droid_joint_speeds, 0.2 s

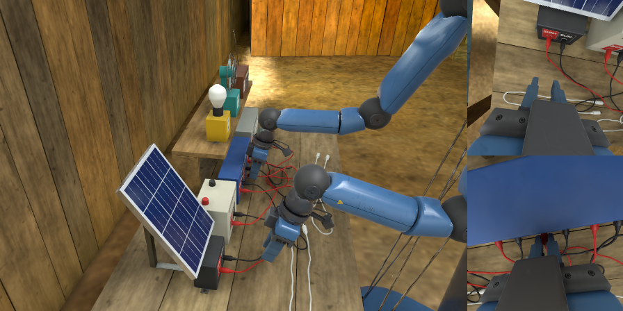R joints -1 20 69 0 -77 0, 603 -211 48, 22 0 -98, 0 -100 0, 12. L joints 1 0 107 0 -87 -1, 511 223 124, 35 0 -94, 1 -100 0, 28. Torso joints 752. Base. Camera 483 859 769, 15 -84 -51, -98 -17 -1

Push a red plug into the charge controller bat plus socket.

[0.00, 0.18, -0.31, 0.00, 0.11, 0.00, 1.00, -0.01, 0.04, -0.07, 0.00, 0.01, 0.01, 0.70, 0.000, -0.003, 0.000, 0.00]
